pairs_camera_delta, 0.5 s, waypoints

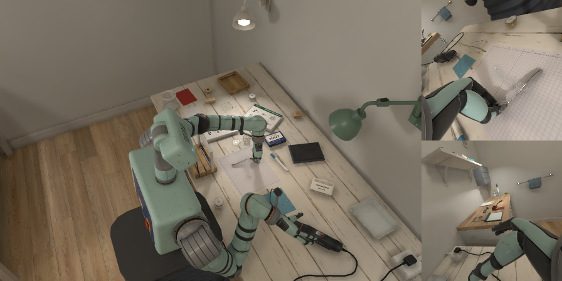R 329 293 1257, 85 10 51, 30 71 -64, 81, tips 13 -10 103, 18 89 104, 3 90 105. L 219 96 1851, -7 51 85, -20 -85 49, 0, tips 13 -31 103, 15 -42 104, 5 -41 104. Base. Camera 1462, -6 -67 -74

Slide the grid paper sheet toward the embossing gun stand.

R: position x=+0 y=+0 z=+0 | L: position x=+1 y=+0 z=-1 thumb thumb_x=+0 thumb_y=-7 thumb_z=-2 index index_x=+1 index_y=+6 index_z=-3 middle middle_x=+0 middle_y=+3 middle_z=-2 | base forward=+0 left=+0 turn_left=+0.0
